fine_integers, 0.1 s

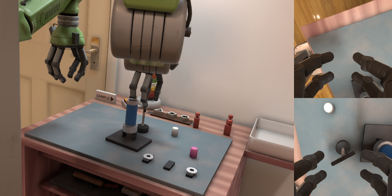R 549 -2 121, 0 0 -100, -100 2 0, 58, tips 18 -37 146, 18 37 146, -18 37 146, -18 -37 147. L 433 211 173, 0 0 -100, 94 -34 0, 30, tips 19 23 146, 18 -23 147, -18 -23 146, -18 23 147. Base. Camera -316 -377 429, 87 37 -31, 42 -90 10
54937,-229,12079,21963,-22446,-39,5816,1842,-3731,14633,1842,3685,14631,-1842,3711,14639,-1842,-3683,14655,43258,21059,17266,25718,18040,9,2960,1871,2292,14637,1842,-2268,14656,-1842,-2263,14601,-1842,2305,14680,0,0,0

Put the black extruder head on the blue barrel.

54936,-221,12076,22072,-22334,-26,5868,1842,-3680,14630,1842,3682,14629,-1842,3761,14605,-1842,-3717,14608,43219,21051,17285,25723,18043,22,3018,1873,2366,14685,1842,-2302,14665,-1842,-2247,14609,-1842,2234,14610,-21,4,0
